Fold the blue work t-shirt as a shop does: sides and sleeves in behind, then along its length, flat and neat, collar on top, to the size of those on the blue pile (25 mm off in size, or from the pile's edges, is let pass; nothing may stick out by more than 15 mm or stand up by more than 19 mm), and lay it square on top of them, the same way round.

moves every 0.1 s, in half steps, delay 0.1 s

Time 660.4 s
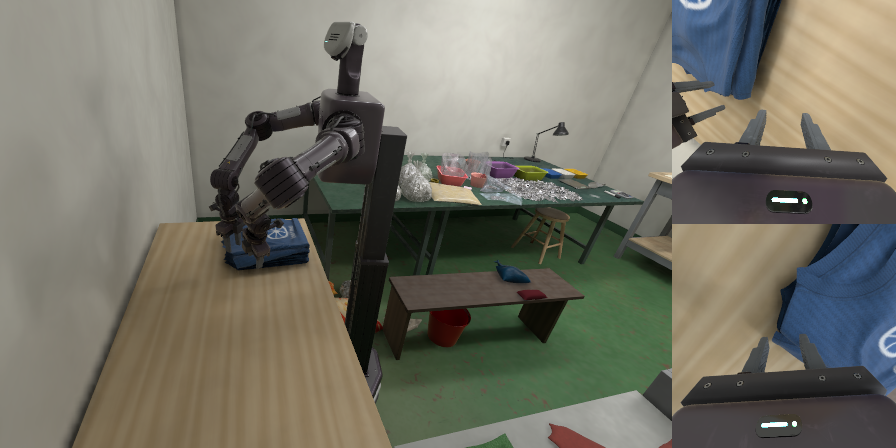C527 R418688537504600508545491589044e435577590 L446677502488593536560535428050e480569422

hold
R503498503500502500500
R503498503500506500503
R504498504499512501500
R503500506499516501504
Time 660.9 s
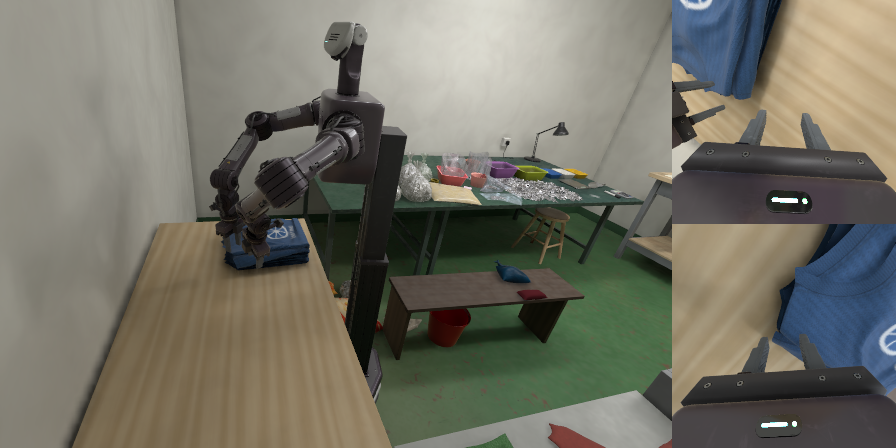C527 R418688537504600508549492587047e435578591 L446677502488593536560535428050e480569422

R503502506499520501500
R503502506499522501500
R504504504497522500500
R503506506497522500504
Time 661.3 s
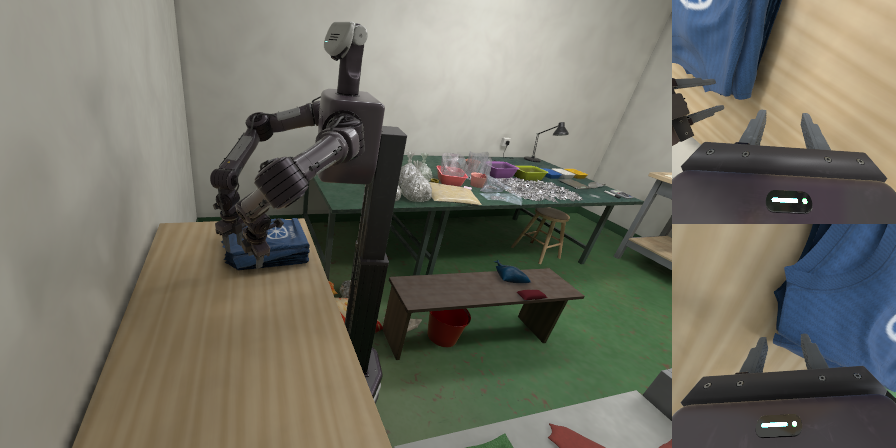C527 R418688537504600506562493578048e435580593 L446677502488593536560535428050e480569422

R501506504499522501500
R501506504499520501500
R501508507499520501500
R501508507499522501500
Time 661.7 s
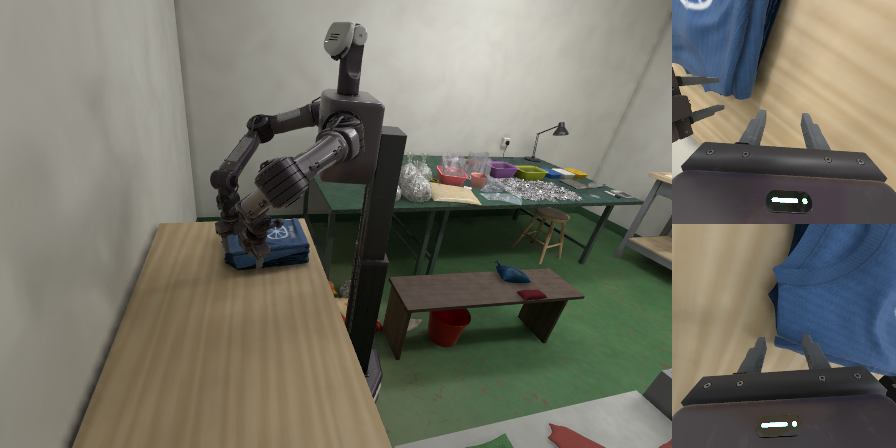C527 R418690538504600504574494567052e436582595 L446677502488593536560535428050e480569422

R501510507499522501500
R500512506499522501503
R500518506500520500500
R500522506500516500500
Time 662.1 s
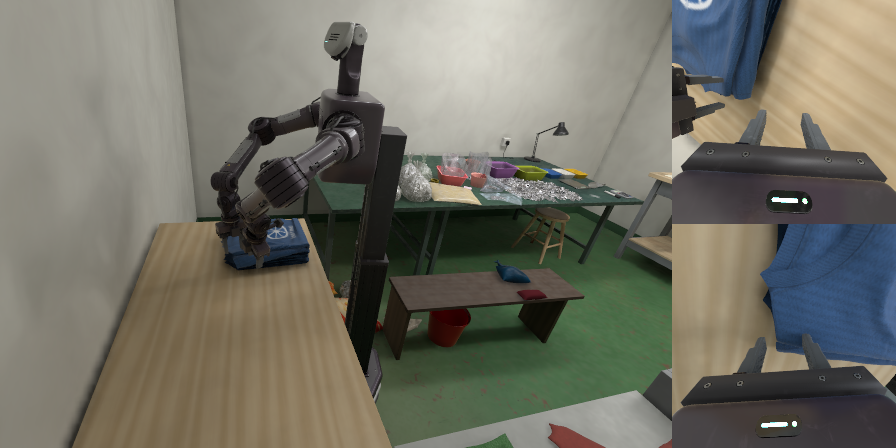C527 R417693539504600503584495554052e437585596 L446677502488593536560535428050e480569422

R503524503500508500500
R501522501
R503514500
R503504503
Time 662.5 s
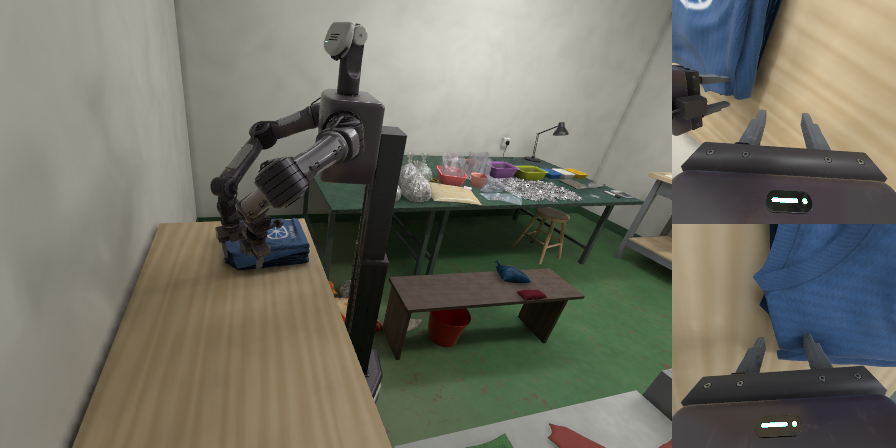C527 R418698539505600503586494550055e438588595 L446677502488593536560535428050e480569422

hold
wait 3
R504500504500500500493
R507500504500500500487
R508500506
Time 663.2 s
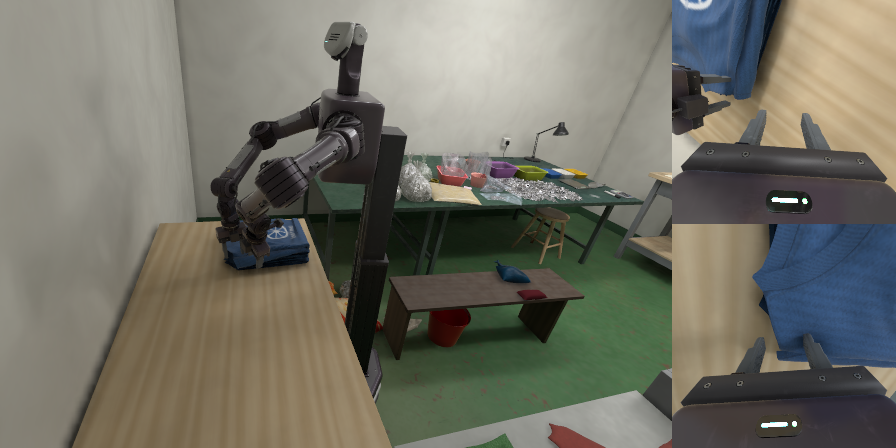C527 R418698539505600503586494550055e438588595 L446677502488593536560535428050e480569422

R510498507499500501482
R510498507
R506500506500500503493e499494499
R508500506 L501500501
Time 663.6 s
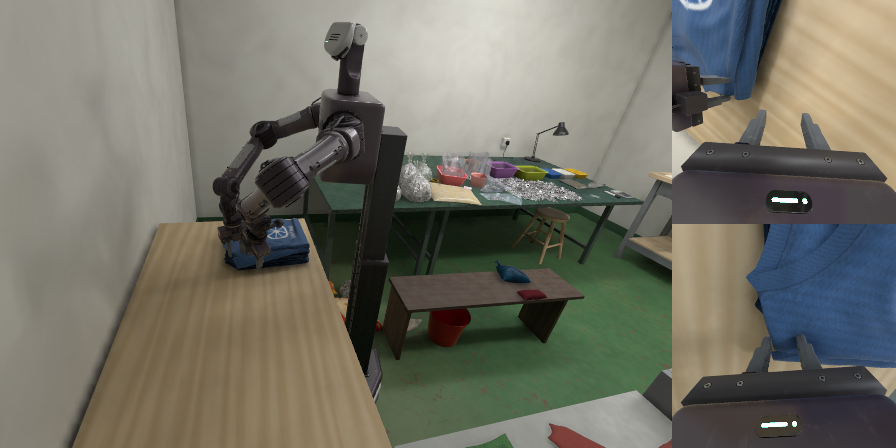C527 R420698540504600503586495550030e438587596 L446677502488593536560535428050e480569422

R506498506500500500495
R507500507
R507500504500500500495
R508500506
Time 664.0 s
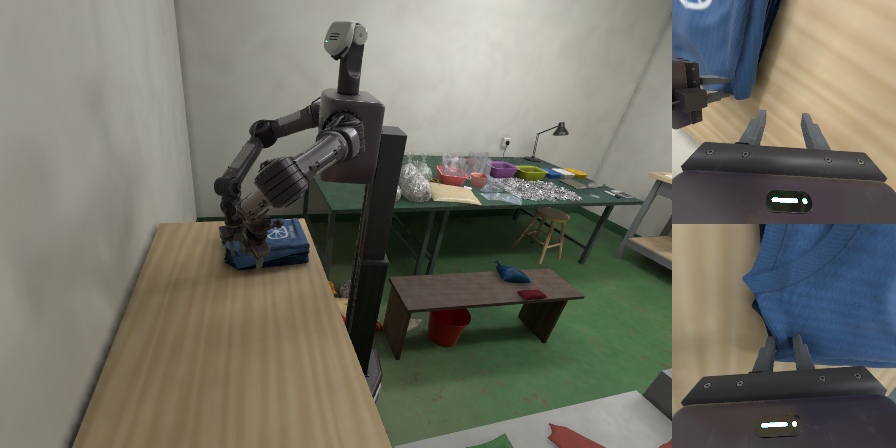C527 R420698541505600503586495550021e438587597 L446677502488593536560535428050e480569422

R508500506500500500494
R508500506
R508500506500500500495
R508500506
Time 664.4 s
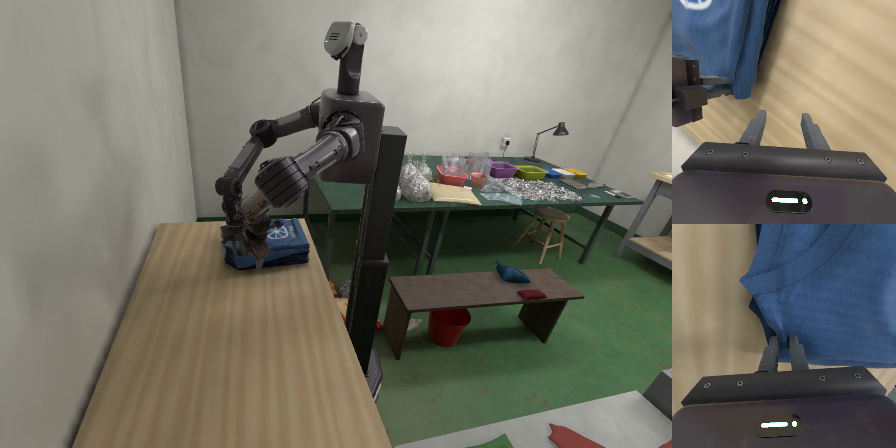C527 R422698542504600503586495550011e438587598 L446677502488593536560535428050e480569422

R507500504500500500494
R507500504500500500494
R507500504
hold
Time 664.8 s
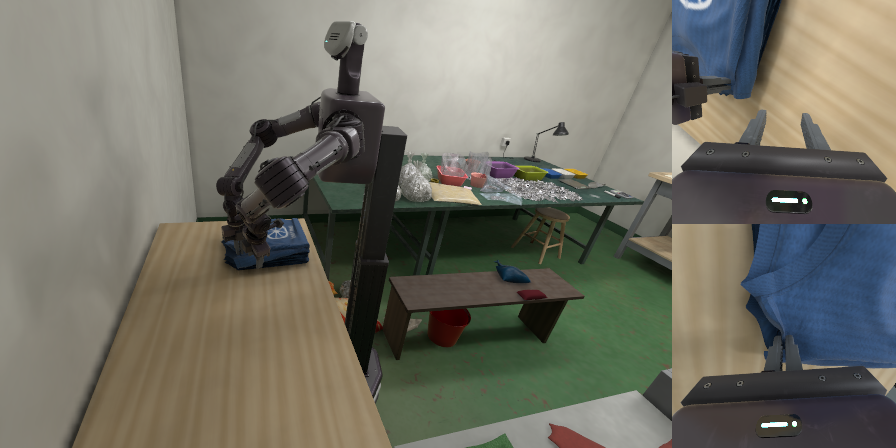C527 R422698542504600503586495550004e438587599 L446677502488593536560535428050e480569422

hold
hold
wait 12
R504490504497500500500
R504480504494500500500
